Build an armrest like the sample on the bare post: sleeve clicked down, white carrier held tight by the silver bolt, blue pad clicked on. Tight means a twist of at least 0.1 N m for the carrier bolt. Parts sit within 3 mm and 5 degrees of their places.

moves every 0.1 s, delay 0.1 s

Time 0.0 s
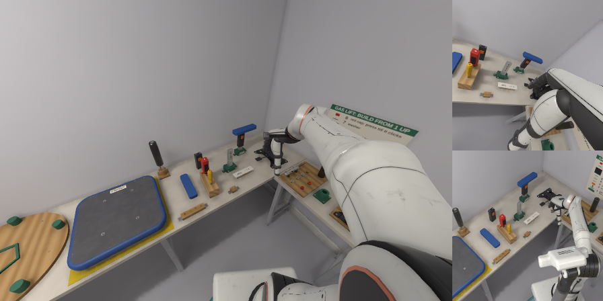C538 R552614381500600500493500600136t521485675i530648677m506649678r482650673l460647646e534535250

hold
R500502500
R500509500e500509500
R500517499e500518500
R500521499e500522500
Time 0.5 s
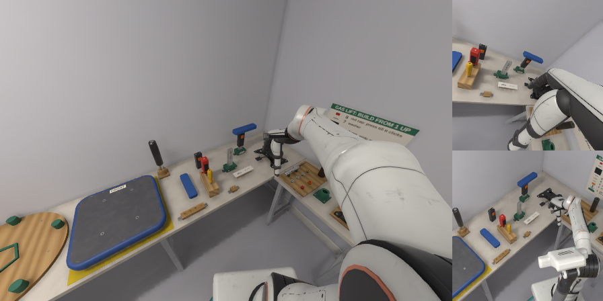C538 R552614381500600500493500600136t521485675i530648677m506649678r482650673l460647646e534534250

R500518500e500521500
R500513500e500516500
hold
R501500499
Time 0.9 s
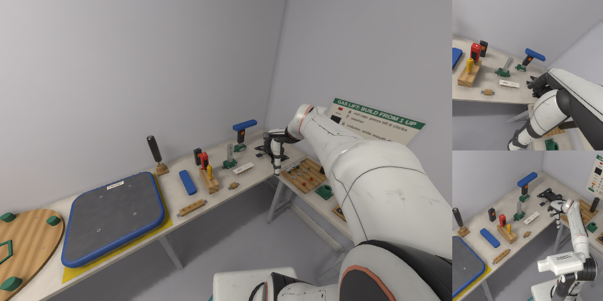C538 R552614381500600500493500600136t521485675i530648677m506649678r482650673l460647646e534535250

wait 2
R500500500
hold
Ri501500500r500495501
Ri502500500m501500500r500467498l502482507
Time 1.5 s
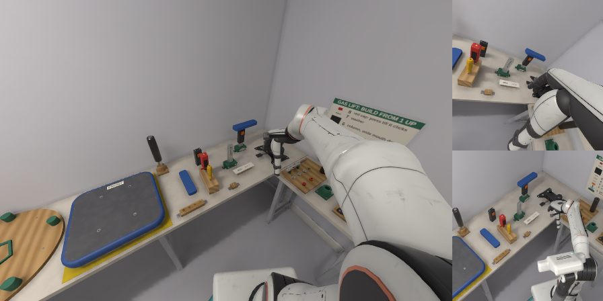C538 R552614381500600500493500600136t521485675i530648677m506649678r482650673l460647646e534535250

Ri503500500m502500500r502419471l506440504
Rm503500500r503417436l510412472
Rr503448427l508431436
Rr501486451l503469439
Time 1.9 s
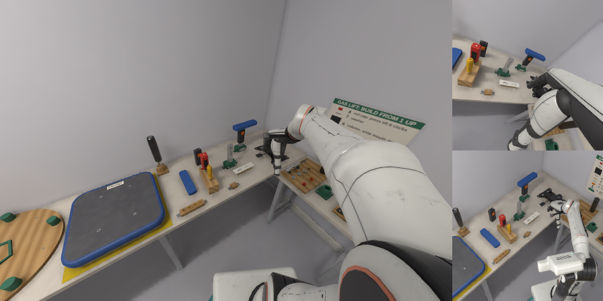C538 R552614381500600500493500600136t521484675i533648677m508649678r484561627l468568636e534535250

Ri501500500r501499482l501497469
Rr500501496l500502490
Rr501500498 B501499501
Rl500501496 B506497505
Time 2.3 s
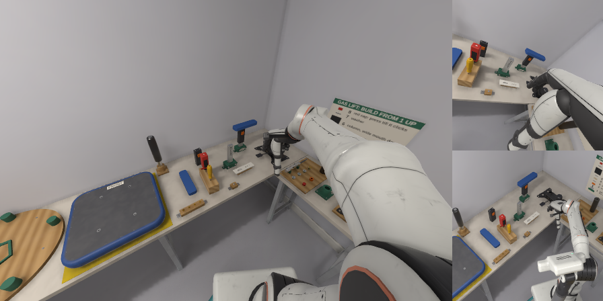C538 R552614381500600500493500600136t521484675i534648677m509649678r486557595l470554589e534535250

Rr500500499 B515493513
Rl501500499 B525489521
B534485528
B543481535
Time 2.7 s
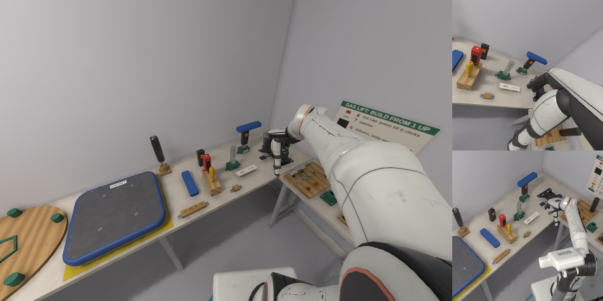C538 R552613381500600501493499600136t521484675i534648677m509649678r486557594l470555585e533536248

B549479541
B555477546
B558475549
B561474551
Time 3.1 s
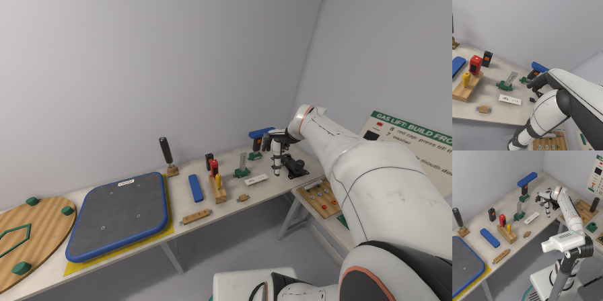C538 R552614381500600500493500600136t521484675i534648677m509649678r486557594l470555585e533535247

B562474552
B562474552
B560475550
B556477547
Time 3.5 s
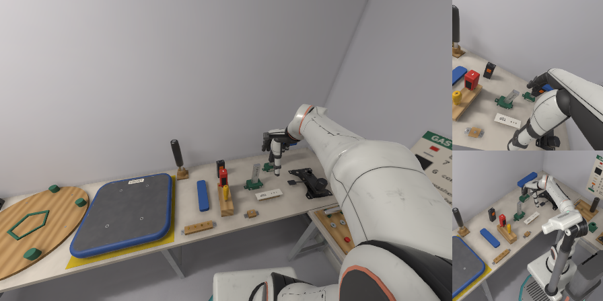C538 R552614381500600500493500600136t521484675i534648677m509649678r486557594l470555585e534535250

B549479542
B543481537
B535484529
B527488523
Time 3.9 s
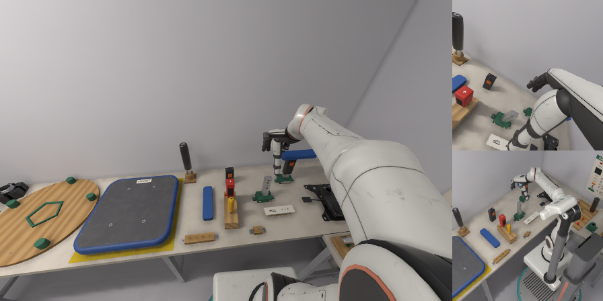C538 R552614381500600500493500600136t521484675i534648677m509649678r486557594l470555585e533535248

B518492515
B508496507
hold
hold
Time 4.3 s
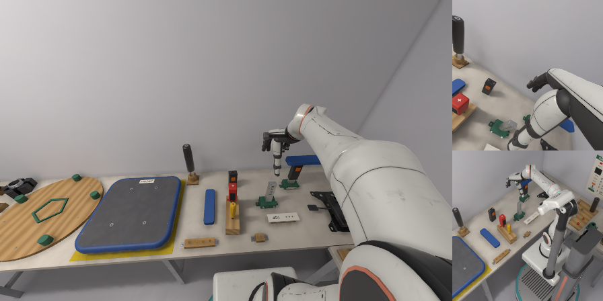C538 R552614381500600500493500600136t521484675i534648677m509649678r486557594l470555585e534535249

hold
hold
hold
hold
R498502502t500504501i500493501m500496500
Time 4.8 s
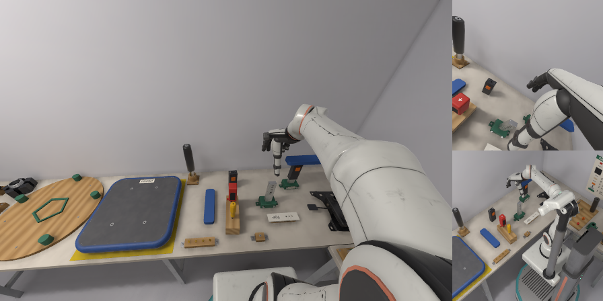C538 R552614381500600500493500600136t521484675i534648677m509649678r486557594l470555585e534535250

R496504505500500501500t500510501i500487501m500490500
R493508509500499502500t500511501i500486500m500488500
R491510512500498502500t500513500i500489500m500488500
R488514516500498502500t500512500i500489500m500488500
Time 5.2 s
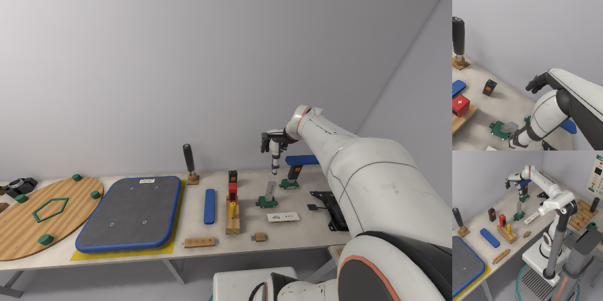C538 R550616384499600500493500600123t522493677i534635678m509640678r486557594l470555585e535535252

R486516519500499503500t500513500i500487500m500488500
R485518519500499503500t500513500i500488500m500488500
R485518519500499503500t500512500i500488500m500488500
R484517519501499503500t500511500i500488500m500488500
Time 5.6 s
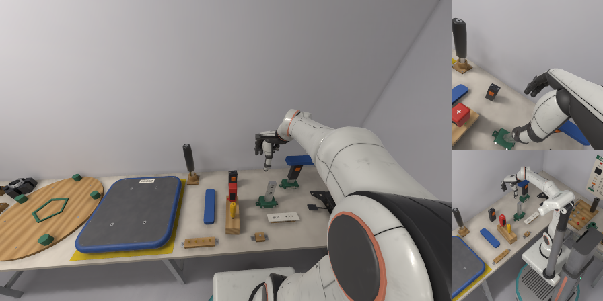C538 R545622390496600499491501600097t522507677i534622678m509627678r486557594l470555585e537535261

R484517519501499503500t500510500i500490500m500488500
R485518519501498503500t500510500i500495500m500490500
R485518520501499503500t500502500i500498500m500495500
R485518519501499503500t500502500i500499500m500497500
